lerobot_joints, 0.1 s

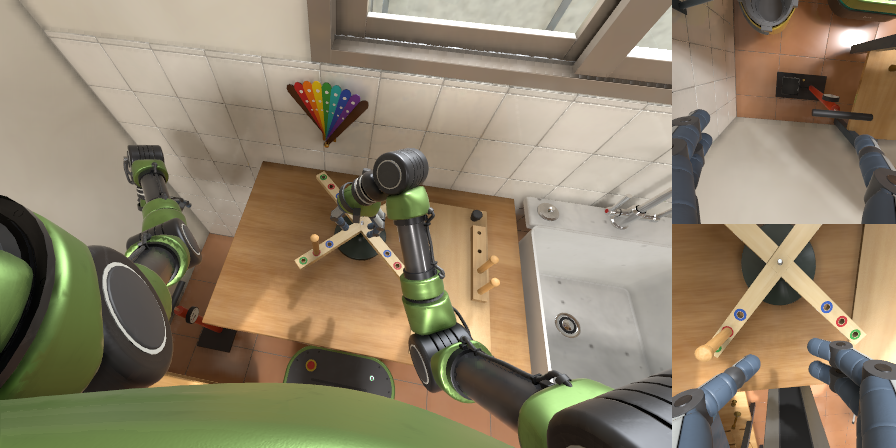R joints -27 11 116 35 -107 133, 436 25 254, -2 -5 -100, 3 -100 5, 43, tips 0 -30 145, 12 29 147, -12 30 146. L joints 41 33 50 -27 -113 -45, 442 593 63, 0 0 -100, -100 0 0, 126, tips 0 75 145, 12 -74 147, -12 -74 147. Torso joints 741. Camera 98 14 908, 46 9 -88, 19 -98 0
{"right_j1.pos": -27.1, "right_j2.pos": 11.1, "right_j3.pos": 116.5, "right_j4.pos": 35.3, "right_j5.pos": -106.7, "right_j6.pos": 132.8, "right_grip.pos": 34, "right_thumb_x.pos": 0.0, "right_thumb_y.pos": -30.5, "right_thumb_z.pos": 145.4, "right_index_x.pos": 11.5, "right_index_y.pos": 29.5, "right_index_z.pos": 146.7, "right_middle_x.pos": -11.5, "right_middle_y.pos": 29.8, "right_middle_z.pos": 146.4, "left_j1.pos": 40.7, "left_j2.pos": 32.5, "left_j3.pos": 50.5, "left_j4.pos": -27.1, "left_j5.pos": -113.0, "left_j6.pos": -44.7, "left_grip.pos": 100, "left_thumb_x.pos": 0.0, "left_thumb_y.pos": 75.2, "left_thumb_z.pos": 145.4, "left_index_x.pos": 11.5, "left_index_y.pos": -74.1, "left_index_z.pos": 146.5, "left_middle_x.pos": -11.5, "left_middle_y.pos": -74.1, "left_middle_z.pos": 146.5, "t1.pos": 741.2}

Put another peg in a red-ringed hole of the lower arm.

{"right_j1.pos": -15.3, "right_j2.pos": 5.1, "right_j3.pos": 121.4, "right_j4.pos": 35.1, "right_j5.pos": -105.4, "right_j6.pos": 132.5, "right_grip.pos": 34, "right_thumb_x.pos": 0.0, "right_thumb_y.pos": -30.8, "right_thumb_z.pos": 145.5, "right_index_x.pos": 11.5, "right_index_y.pos": 29.9, "right_index_z.pos": 146.0, "right_middle_x.pos": -11.5, "right_middle_y.pos": 29.9, "right_middle_z.pos": 146.4, "left_j1.pos": 40.8, "left_j2.pos": 32.7, "left_j3.pos": 50.2, "left_j4.pos": -27.0, "left_j5.pos": -112.8, "left_j6.pos": -44.7, "left_grip.pos": 100, "left_thumb_x.pos": 0.0, "left_thumb_y.pos": 75.2, "left_thumb_z.pos": 145.4, "left_index_x.pos": 11.5, "left_index_y.pos": -74.1, "left_index_z.pos": 146.5, "left_middle_x.pos": -11.5, "left_middle_y.pos": -74.1, "left_middle_z.pos": 146.5, "t1.pos": 741.2}
